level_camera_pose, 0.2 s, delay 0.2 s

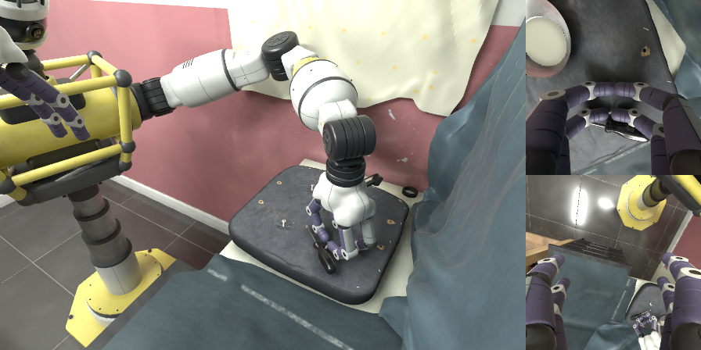R -445 275 445, 0 100 0, 24 0 97, 202, tips 29 -117 235, 29 116 235, -29 116 235, -29 -116 235. L 208 611 537, 11 99 5, 42 0 -91, 0, tips 29 13 210, 29 -9 210, -29 -23 210, -29 8 210. Camera 672, 0 58 82, 100 0 0
R389569361500600500524500597202t500500500i500500500m500500500r500500500 L552653384511599505542500409000t500500500i500500500m500500500r500500500

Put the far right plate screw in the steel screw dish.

L552651384511599505542500409000t500499499i500502499m500502499r500499499
